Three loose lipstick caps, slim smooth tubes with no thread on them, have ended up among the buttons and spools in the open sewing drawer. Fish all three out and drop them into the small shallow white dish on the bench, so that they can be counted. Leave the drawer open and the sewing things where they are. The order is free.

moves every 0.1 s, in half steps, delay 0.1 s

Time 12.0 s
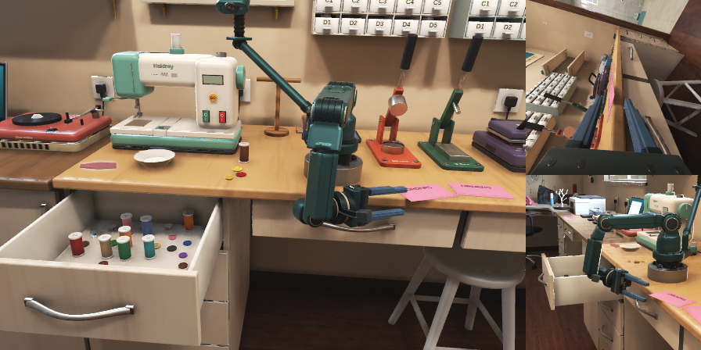C522 R583588439594504535500599489038

R547500508518502500497
R544502506
R531502504504500502497
hold
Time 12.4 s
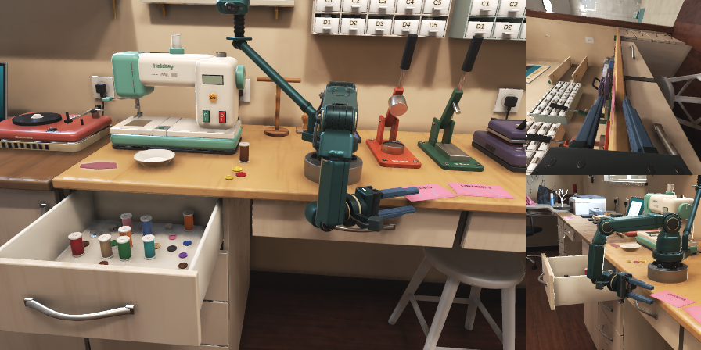C522 R590588440594500534500600500032

R504500500500500500497
hold
R500500500500500500497
hold
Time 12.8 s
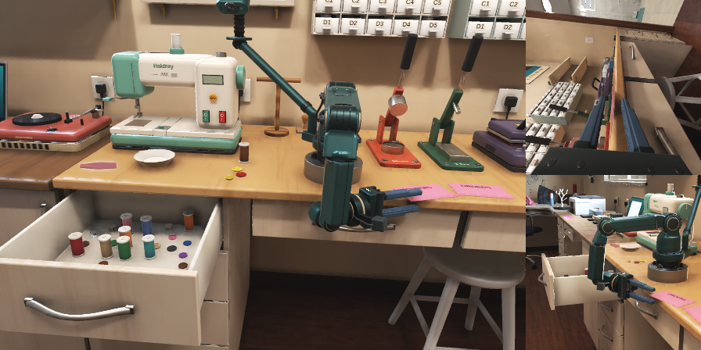C522 R591588440594500534500600500026

R500500500500500500497
hold
R500500500500500500497
hold
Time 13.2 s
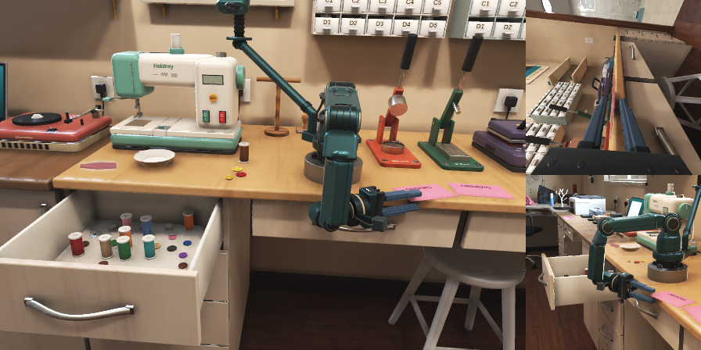C522 R591588440594500534500600500020

R500500500500500500497
hold
R500500500500500500497
hold
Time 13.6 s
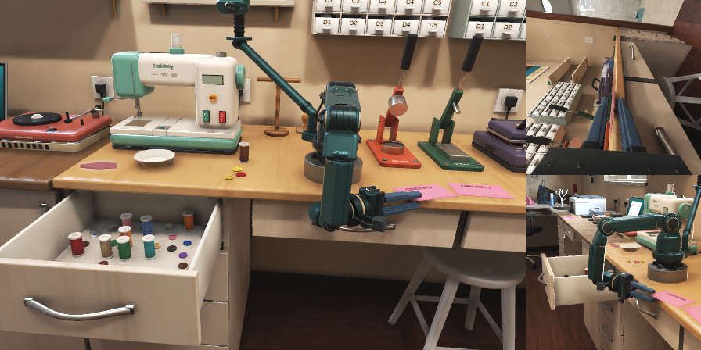C522 R591588440594500534500600500014

R500500500500500500497
hold
R500500500500500500497
hold
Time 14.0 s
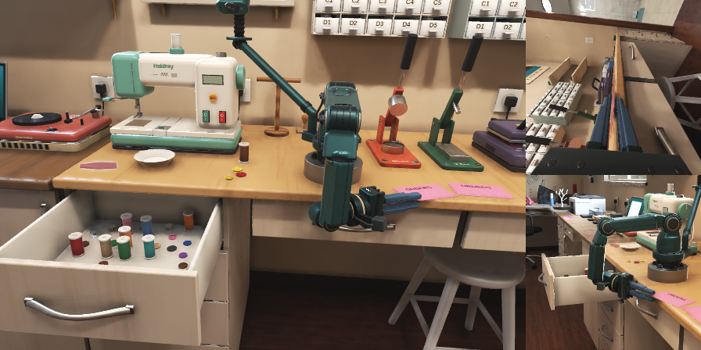C522 R591588440594500534500600500006

R500500500500500500497
hold
hold
hold
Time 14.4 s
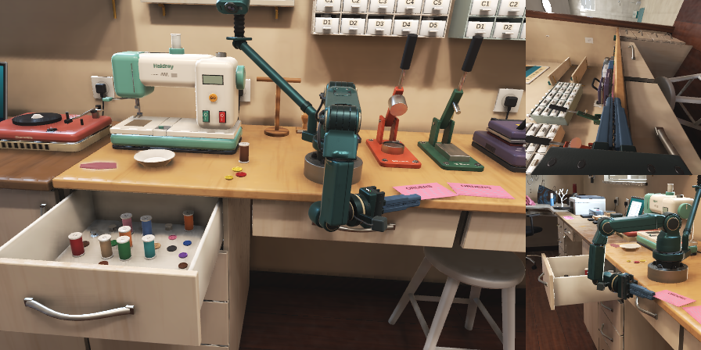C522 R591588440594500534500600500002

hold
R488476492497502501500
R474454480495506502500
R450434462489514504500
R431426445485522508500
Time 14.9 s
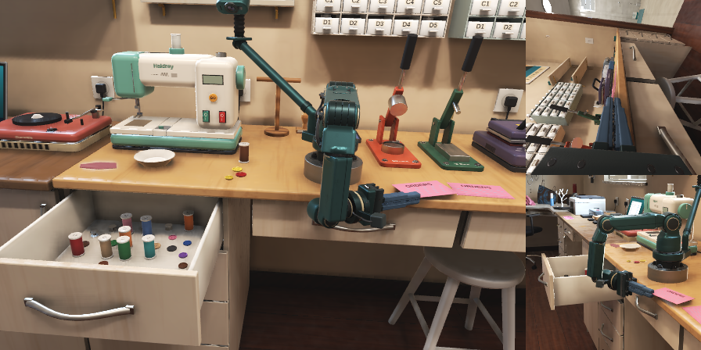C522 R590585439594501533499600499002

R411424436480528513500
R400426436477532515500
R394432444478534518500
R392436453479536521500
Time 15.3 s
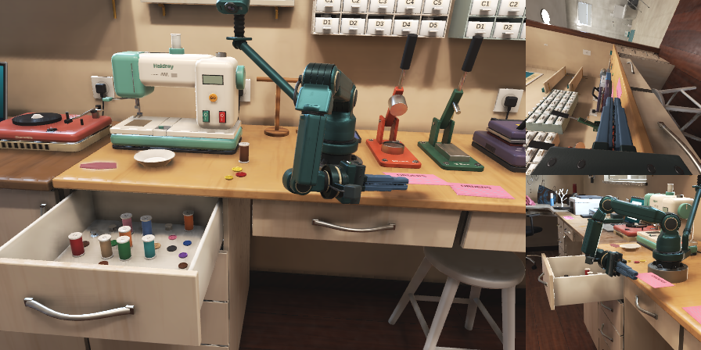C522 R577573429598510518492599489002

R391442463479536523500
R390446474480536526500
R392450484484536528500
R394454492486536529500
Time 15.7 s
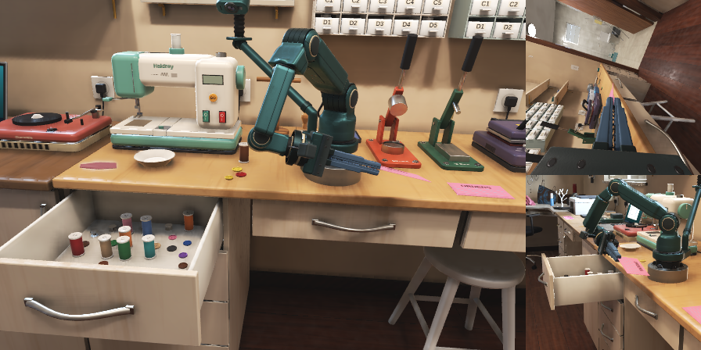C522 R558563422597524496475595480002

R398460498487536530500
R398464503489536530500
R400470508491536531500
R399474510491536531500
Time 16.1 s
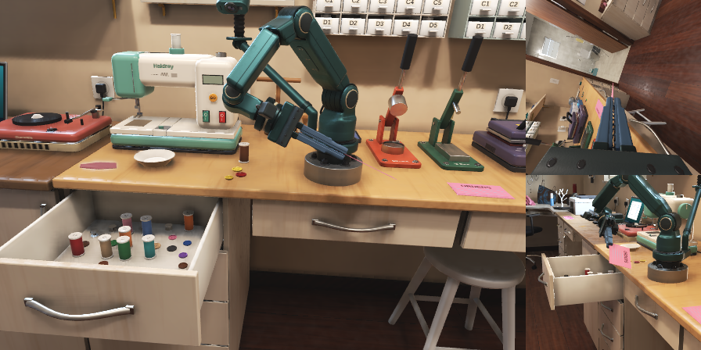C522 R541556422588539474455587480002

R398480512492536534500
R396484511494536535500
R392492511496534536500
R386500510496532536500
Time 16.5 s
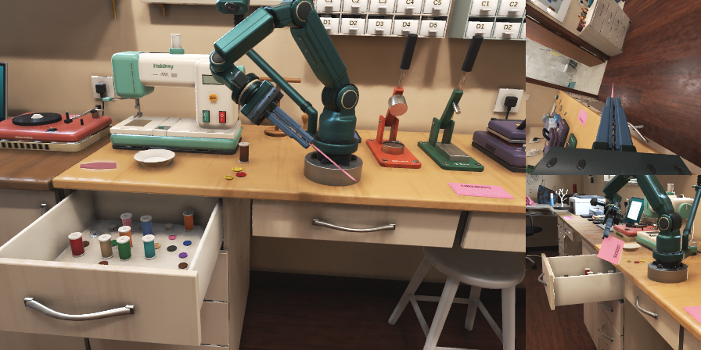C522 R524552423571553454436576488002

R375510504495532538500
R368518501494530539500
R359528496494528539500
R353536494494526539500
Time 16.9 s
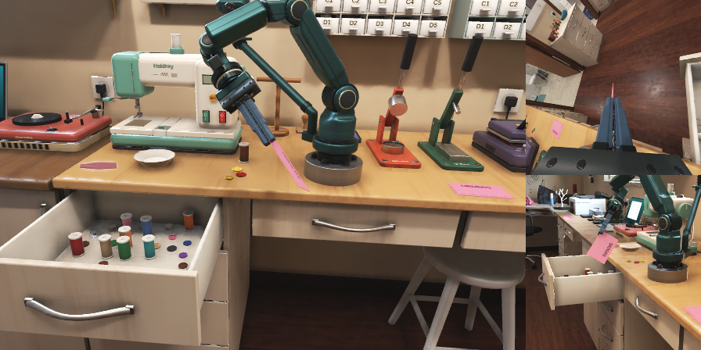C522 R503553424549564441420560499002

R353544489495524538500
R354548487495522538500
R355554486495522538500
R356558488493522537500
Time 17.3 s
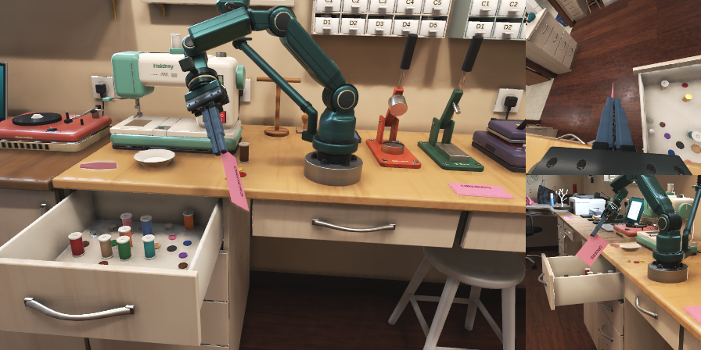C522 R479559423526570434410542509002

R358562489494522535500
R360566493494520535500
R364572495494520535500
R370576500494522535500
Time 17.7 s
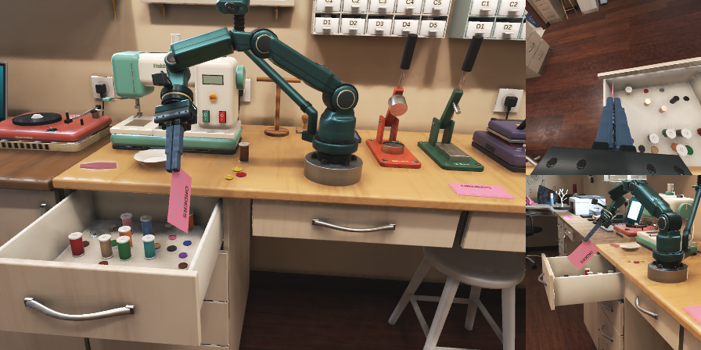C522 R456569422504571430405524519002

R385580503495520533500
R403580505496520531500
R431574504496514525500
R453562504496510516500
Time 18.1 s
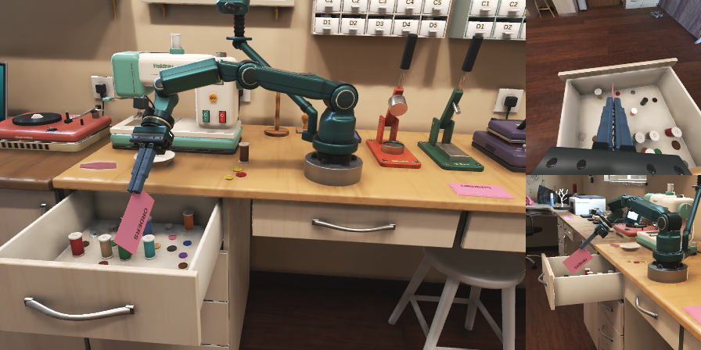C522 R436581422483567428405507529002

R475542501
hold
hold
hold
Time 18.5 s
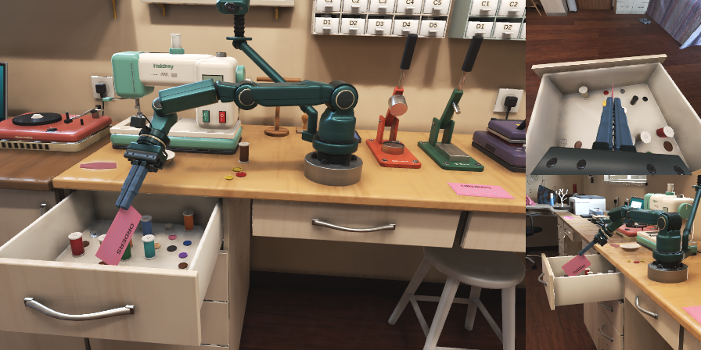C522 R430590423475565428406501533002

hold
R501514498
R503528499499500502500
R504542497
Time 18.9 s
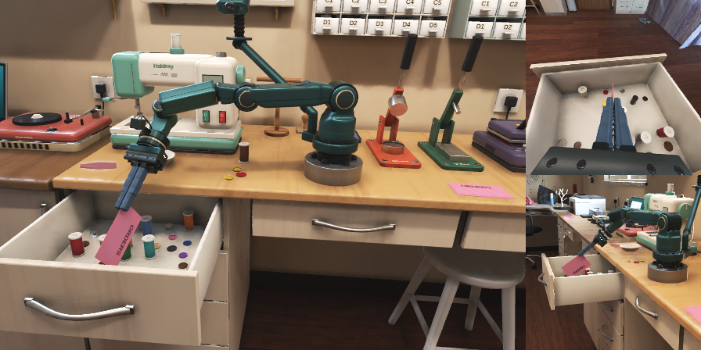C522 R430591422475565428406500533002

R505546498
R505544498
R506536496
R512524495497496501500
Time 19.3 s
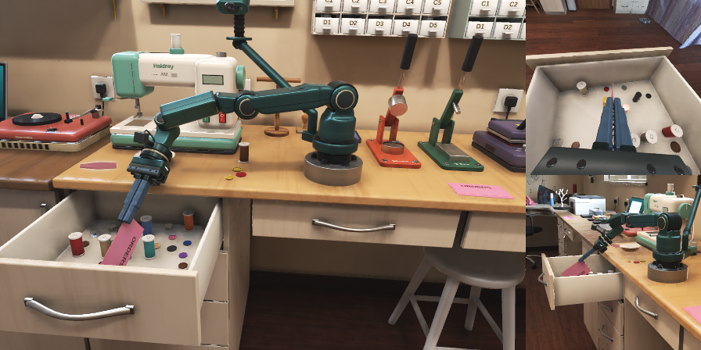C522 R431598422474564428406500533002

R519512494497490501500
R529506492497482501500
R536502491498478499500
R539500488500474500500
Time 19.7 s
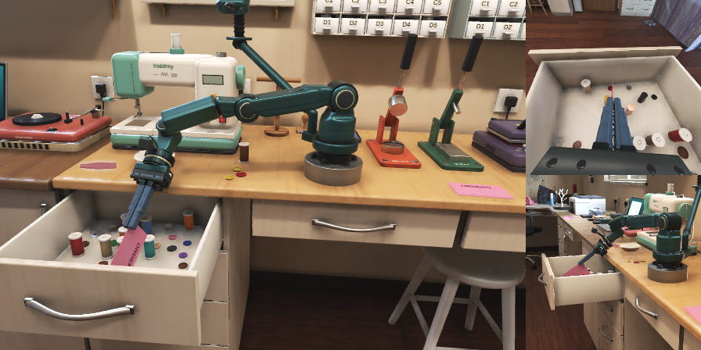C522 R434600421479563425404500527002

R542500487503474499500
R544500488503472499500
R545498491500474500500
R545500496498474499500
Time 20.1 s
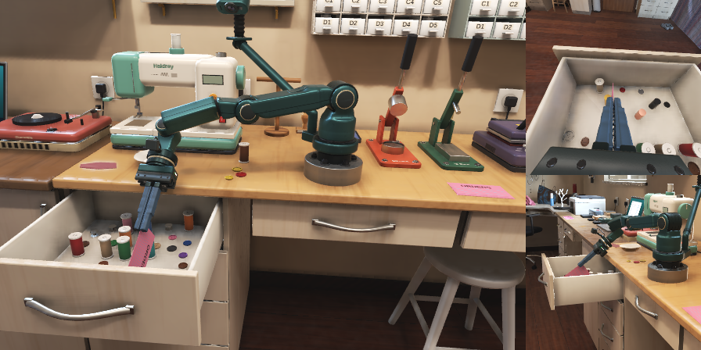C522 R441600419490564424401500513002

R543500499496474500500
R538502501496478500500
R529498501497482501500
R511480501498492499500
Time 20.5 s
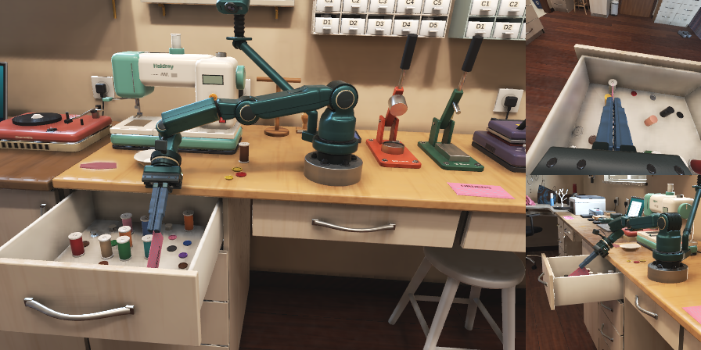C522 R448601419501562422400500499002

R493456501498500499500
R478430504498506499500
R468416506501512498500
R454428511503522499500
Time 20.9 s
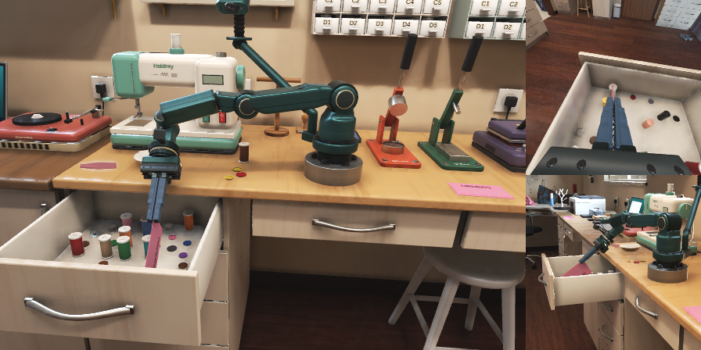C522 R447593419501561421400500498002

R443452516505534498500
R434478521508542497500
R431488526508544497500
R431494526508544497500
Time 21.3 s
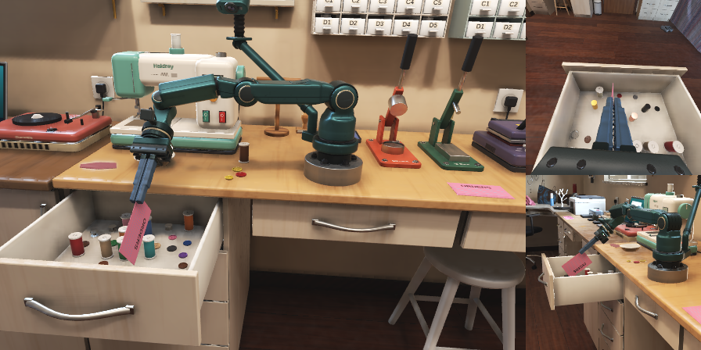C522 R437585422488564424401501517002

R433494527507546499500
R436496529507546499500
R443498529508544497500
R449504526508540497500
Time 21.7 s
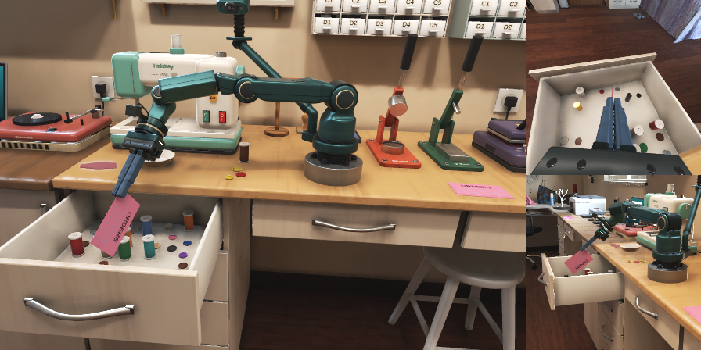C522 R427584426470568433409501542002

R458512521507534499500
R470524516504526500500
R481530511502516501500
R491526504
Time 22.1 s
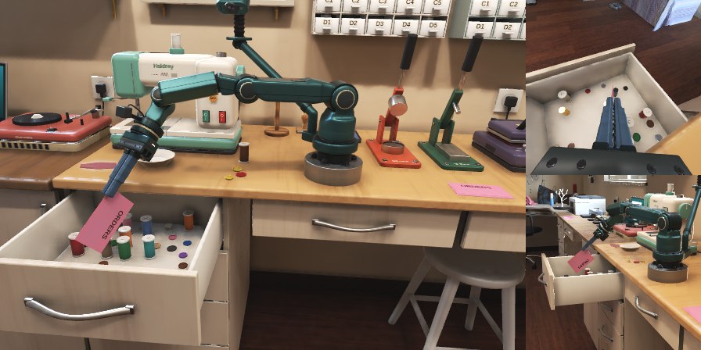C522 R420586430459570442419500558002

hold
hold
hold
R501514498
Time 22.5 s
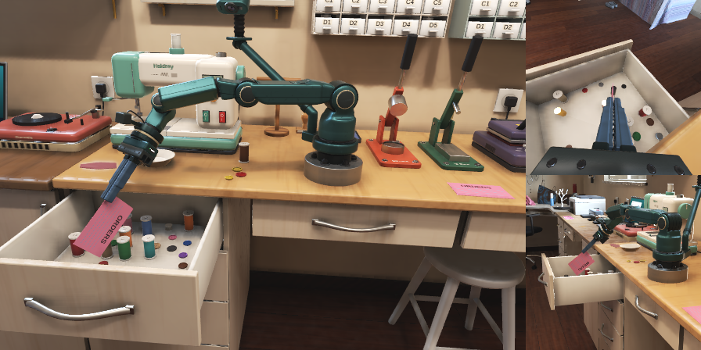C522 R419589430458570443420500560002

R503530499497498501500
R505542498496496503500
R507546499496494503500
R507544499496494503500
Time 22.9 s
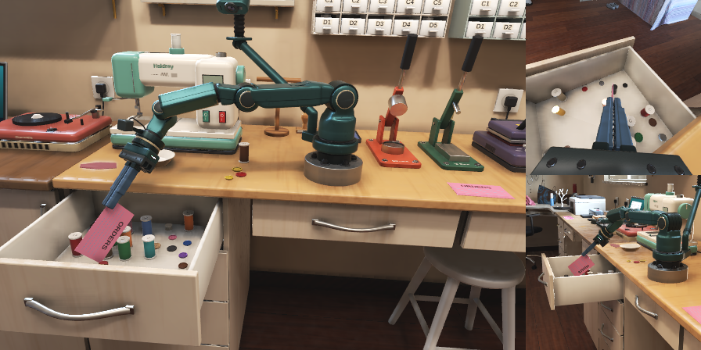C522 R420594430458569441419500559002

R507538499496496503500
R512526495496492503500
R516512490499488502500
R523504485499482502500
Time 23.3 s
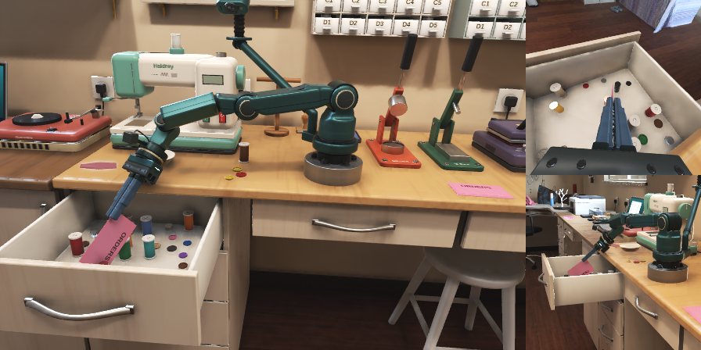C522 R421600429459567439417500556002

R531500482500478500500
R537500480498474499500
R538500481498472499500
R538500481497472501500
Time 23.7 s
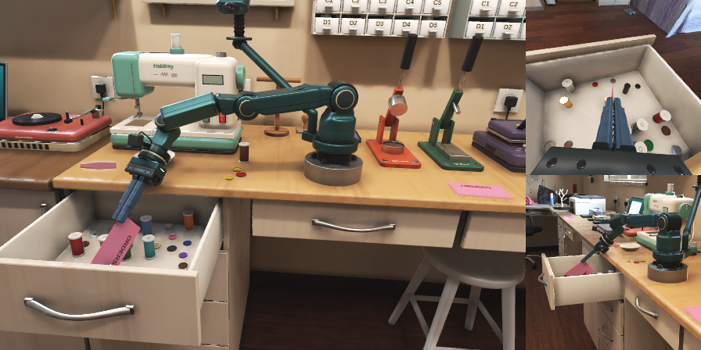C522 R426600426467567434410500544002

R539500484497474501500
R539502484498474499500
R541500485498474499500
R541500485500472500500
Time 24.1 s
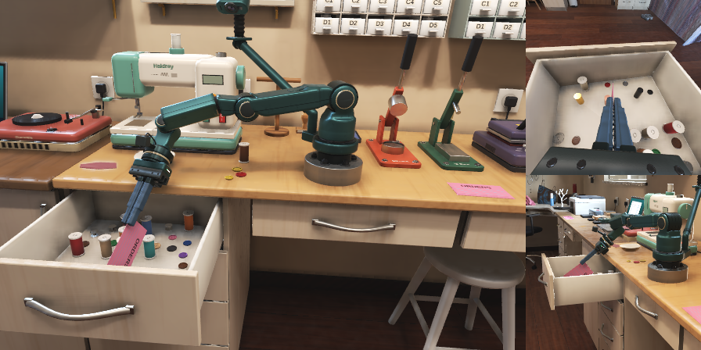C522 R432600424477566428405500530002

R541500485502474501500
R535500488503478499500
R525496495500484500500
R509478504496492500500
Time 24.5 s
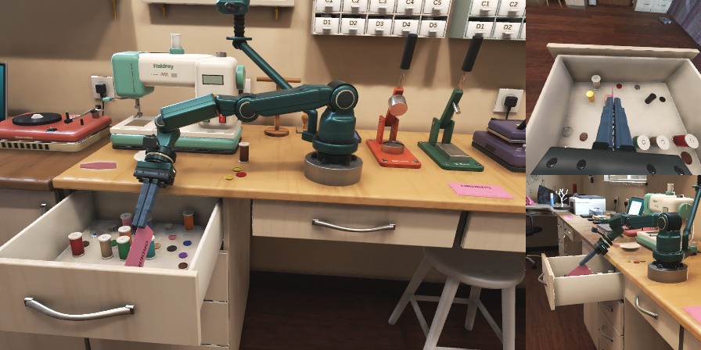C522 R439600421488567426401500516002

R492458512488500501500
R475432510486508502500
R464420500485514504500
R450432488488526505500
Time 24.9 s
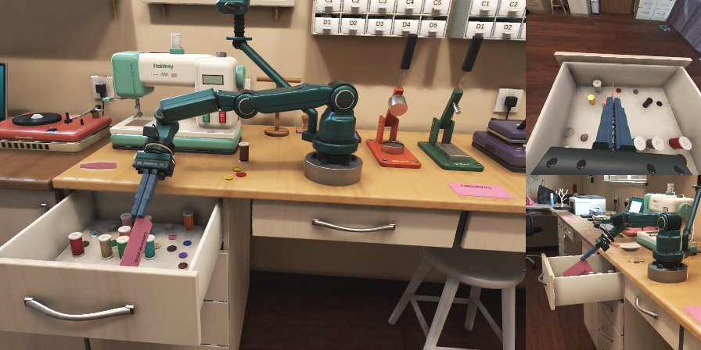C522 R437592423487562423401500517002

R440456477490536506500
R435478474490544506500
R433490473490546506500
R437494478491548504500
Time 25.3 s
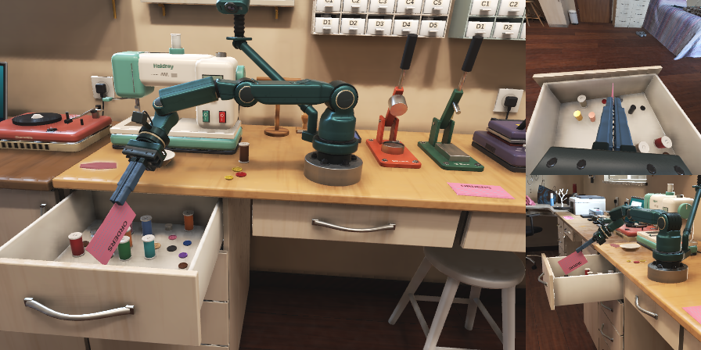C522 R428585419469557424407498536002

R441496479493548505500
R447498480493546505500
R453500479492546507500
R461500476494546508500
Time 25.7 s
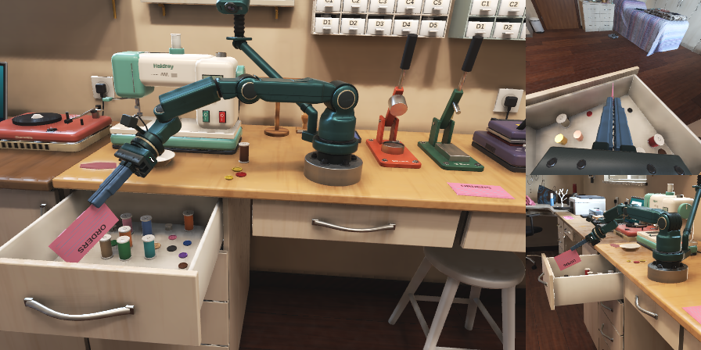C522 R418584415448552432420498560002

R470502474494548508500
R479504474496548507500
R488506474497548505500
R497506474498548504500
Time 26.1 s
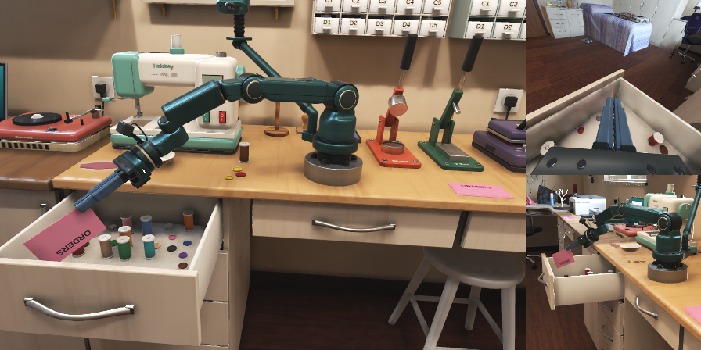C522 R413585411429547448439497579002

R506508479498548504500
R515508483498548504500
R520508487498548504500
R527510491496546503500
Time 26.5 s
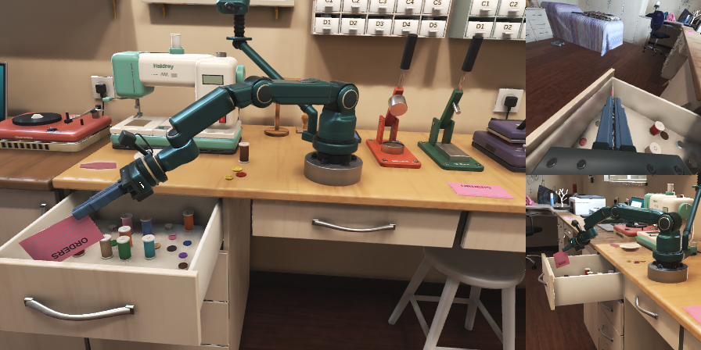C522 R414586407417545469464497593002

R534514495497546501500
R539518497496542500500
R540524500497536501500
R533532501497528501500
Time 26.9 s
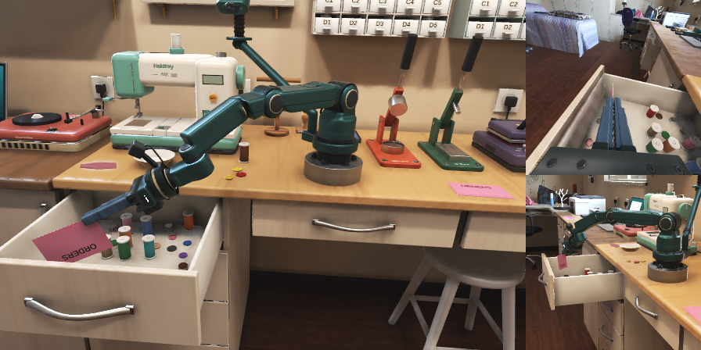C522 R420588406411544490489499599002

R525536504499518502500
R514526503499510502500
R506514501
hold
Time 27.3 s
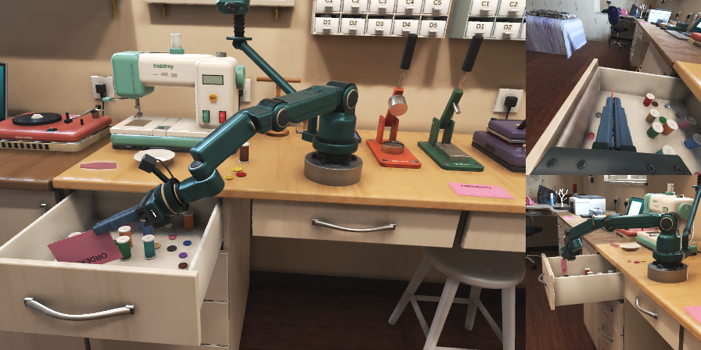C522 R424593407410543499499500600002

hold
hold
R499514502
R499528502499498502500
R501542503
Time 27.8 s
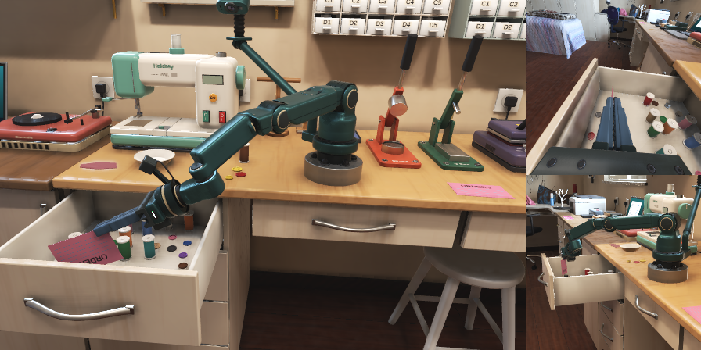C522 R424594407410543500499500600002

R503546504501498503500
R504544504501498503500
R504538506
R502524510499502502500
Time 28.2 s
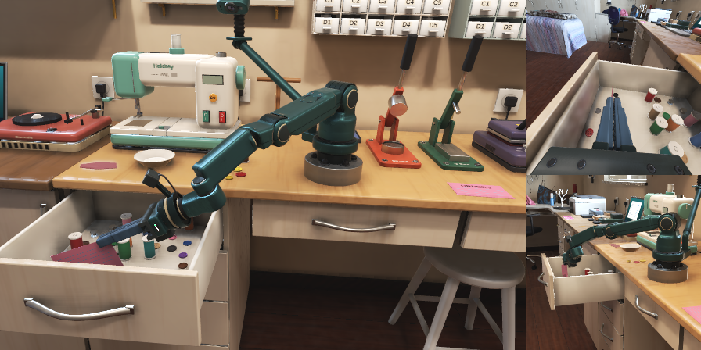C522 R424601407409542499499500600002

R500512518499508502500
R499504529500514500500
R499502538500518500500
R499500542500520500500
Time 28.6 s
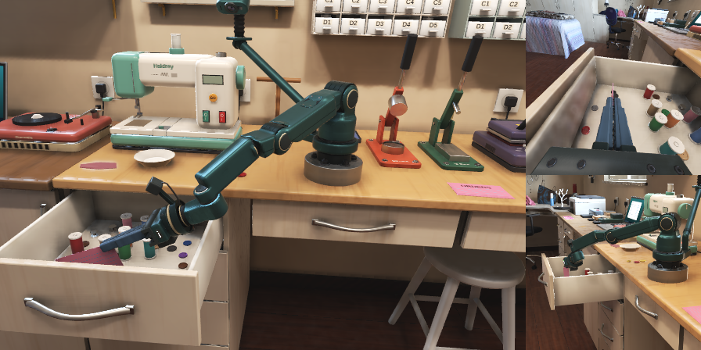C522 R424604410409541502502500600002

R501498543500522500500
R503498544501522498500
R504498542499522497500
R504498538499518497500
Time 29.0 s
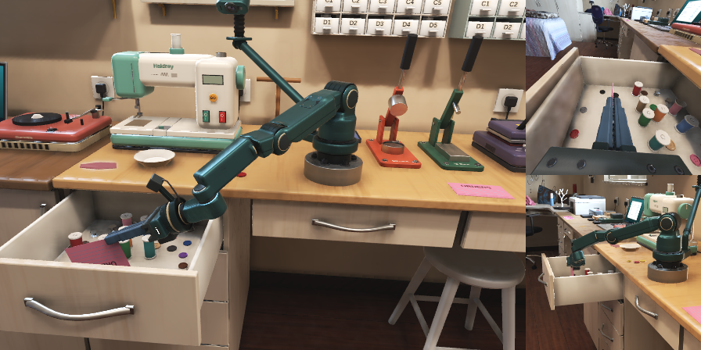C522 R424604417410542513514500599002

R503494526499514497500
R501476507500508500500
R498452490501504503500
R488422483502498505500
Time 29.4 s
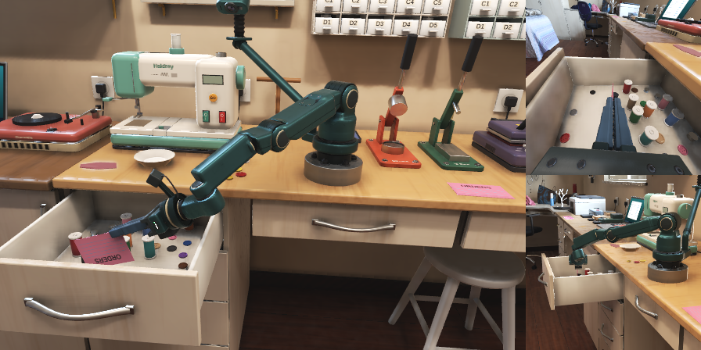C522 R425603422412543520523500597002

R475404487501492507500
R459408497501480507500
R448426510500466504500
R452452516498458499500
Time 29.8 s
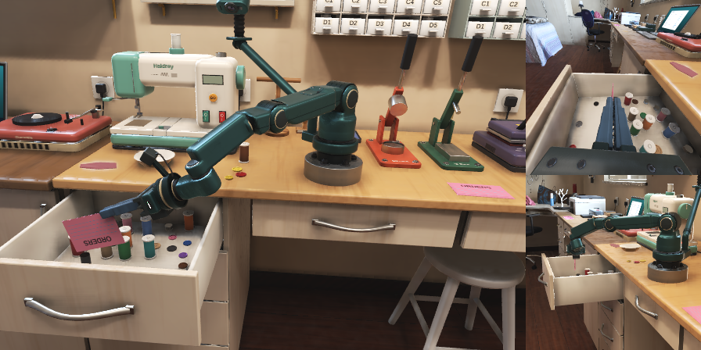C522 R421589420410540517519500598002

R462474521497454492500
R474490530498454486500
R481500538500454482500
R483504543502456479500
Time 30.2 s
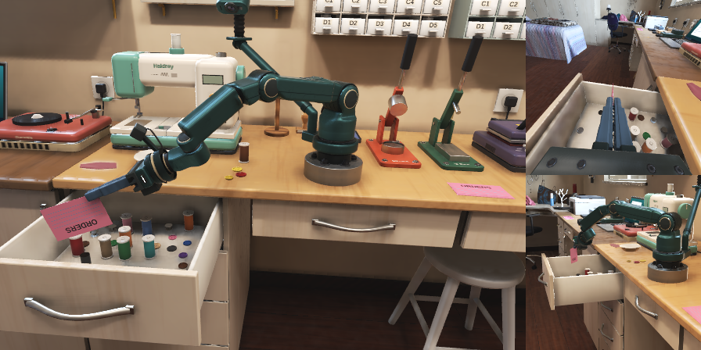C522 R414583423409542493493502600002

R482504545503460477500
R486502538504466478500
R490500529505474480500
R496502521509478482500
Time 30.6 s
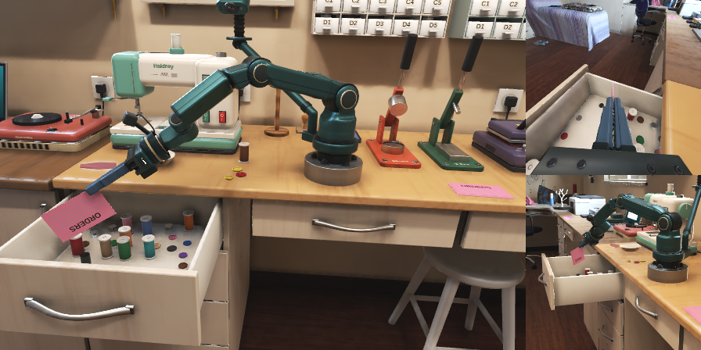C522 R411583430419553473470503595002

R499506520513482479500
R501514525515484479500
R503522526515488479500
R504534520513492484500
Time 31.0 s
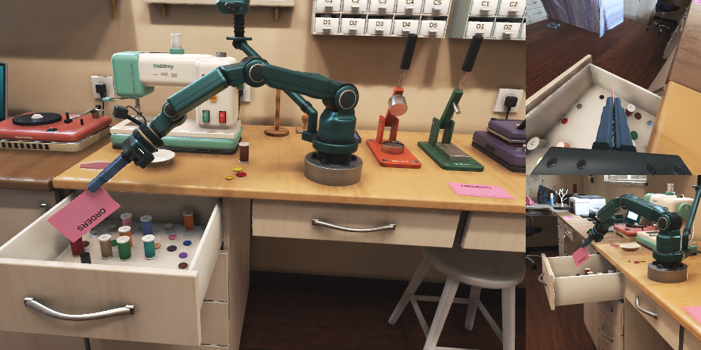C522 R410584433430563467459502591002

R503532513
R502522505504498496500
hold
hold
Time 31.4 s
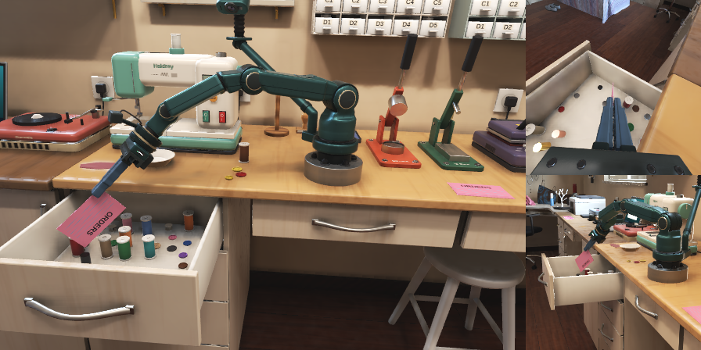C522 R411589436436570468456500590002

hold
R500502500
R500514500
R501528498
R501540498500498500500
